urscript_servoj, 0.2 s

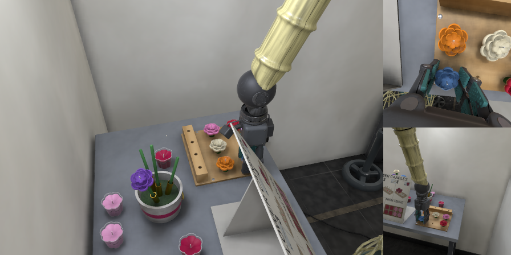R joints 152 5 -6 129 -4 -23 2, 560 -286 30, -1 0 -100, -11 -99 0, 44. Torso joints 460. Camera 777 293 671, -8 -75 -65, -99 15 -4
servoj([2.6603, 0.0823, -0.1026, 2.2565, -0.0670, -0.4064, 0.0426])
rq_move(155)
set_torso([0.460])

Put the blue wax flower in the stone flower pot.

servoj([2.7056, 0.0793, -0.1040, 2.2505, -0.0658, -0.4574, 0.0415])
rq_move(162)
